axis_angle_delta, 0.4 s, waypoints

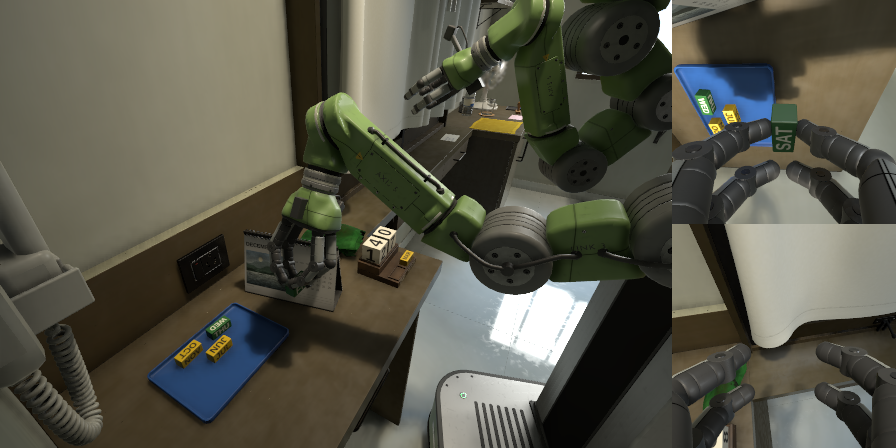R 380 -279 358, 68 -39 -62, -50 -86 0, 50, tips 19 -33 146, 18 33 146, -18 33 146, -18 -33 147. L 563 158 151, 20 40 -90, -92 38 -4, 15, tips 18 15 147, 18 -16 146, -18 -11 144, -18 10 144. Camera 413 555 505, 17 -84 -51, -98 -20 0

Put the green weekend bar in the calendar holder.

right position: 0.0 0.0 0.0; gripper: 5.0; thumb: 0.0 -0.1 0.0; index: 0.0 0.0 0.0; middle: 0.0 0.0 0.0; ring: 0.0 0.0 0.0
left position: -5.7 -7.8 4.3; rotation: -0.55 -0.61 -0.57 3.7; gripper: 0.0; thumb: 0.0 -0.9 -0.3; index: 0.0 1.3 -0.5; middle: 0.0 0.5 -0.2; ring: 0.0 -0.5 -0.2
